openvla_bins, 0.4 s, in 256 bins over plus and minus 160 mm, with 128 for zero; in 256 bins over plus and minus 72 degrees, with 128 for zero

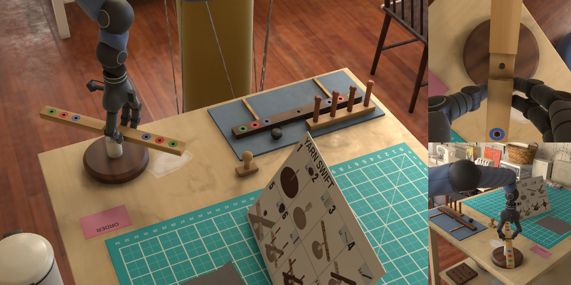R -250 -31 1688, 1 72 69, 36 -65 67, 30, tips 0 -26 176, 15 26 177, -15 26 177. Base. Camera 2163, -2 -73 -69

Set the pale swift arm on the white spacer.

129 128 129 128 128 128 26 128 128 128 128 128 128 128 128 128 128 128 128
